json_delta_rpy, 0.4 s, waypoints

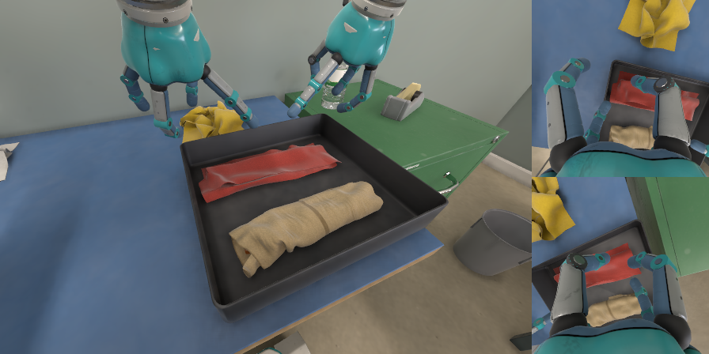R 421 -288 132, 35 -1 -94, -89 -33 -33, 44, tips 0 -28 123, 22 0 120, 0 30 123, -102 0 103. L 447 -51 137, 37 0 -93, 77 -55 31, 45, tips 0 28 123, 58 0 124, 0 -30 123, -98 0 106. Base. Head -26 43. Camera 151 -36 267, 66 -32 -68, -43 -90 0

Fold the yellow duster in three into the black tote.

{"right": {"position": {"x": 7.4, "y": 0.9, "z": 5.2}, "rotation": {"roll": -1.3, "pitch": -1.0, "yaw": 4.2}, "grip": 0.36, "thumb": {"thumb_x": 0.0, "thumb_y": -0.1, "thumb_z": 0.0}, "index": {"index_x": 14.3, "index_y": 0.0, "index_z": 3.8}, "middle": {"middle_x": 0.0, "middle_y": 0.6, "middle_z": 0.2}, "ring": {"ring_x": 0.2, "ring_y": 0.0, "ring_z": -0.2}}, "left": {"position": {"x": 8.3, "y": 5.1, "z": 6.0}, "rotation": {"roll": 2.2, "pitch": -0.7, "yaw": -5.5}, "grip": 0.36, "thumb": {"thumb_x": 0.0, "thumb_y": 0.0, "thumb_z": 0.2}, "index": {"index_x": 15.6, "index_y": 0.0, "index_z": -4.1}, "middle": {"middle_x": 0.0, "middle_y": -0.2, "middle_z": 0.0}, "ring": {"ring_x": 0.2, "ring_y": 0.0, "ring_z": 0.5}}, "head": {"pan": 0.1, "tilt": 0.0}}
